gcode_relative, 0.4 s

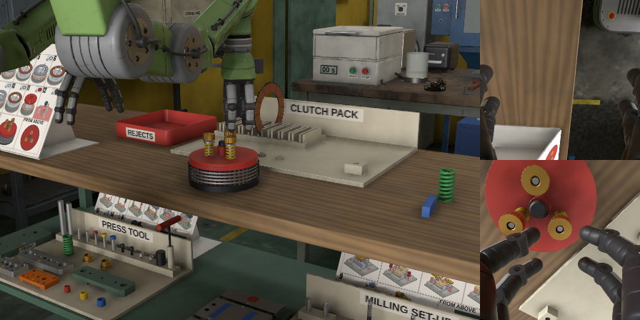R 594 -91 1023, 0 0 -100, 76 66 0, 37, tips 18 -26 147, 18 27 147, -18 27 147, -18 -27 147. L 463 220 1037, 0 -1 -100, -100 -1 0, 126, tips 18 74 147, 18 -74 147, -18 -74 147, -18 74 147. Base. Camera -451 -799 1302, 80 54 -28, 56 -83 -2

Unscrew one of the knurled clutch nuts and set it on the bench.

T1 G91 G1 X-0.6 Y0.4 Z-14.7 A0.0 B0.0 C0.0 S5.9
T1 M100 (thumb) 0.0 10.9 -3.7
T1 M100 (index) 0.0 -14.4 -4.9
T1 M100 (middle) 0.0 -14.5 -4.9
T1 M100 (ring) 0.0 14.5 -4.9
T2 G91 G1 X-0.3 Y-0.1 Z0.2
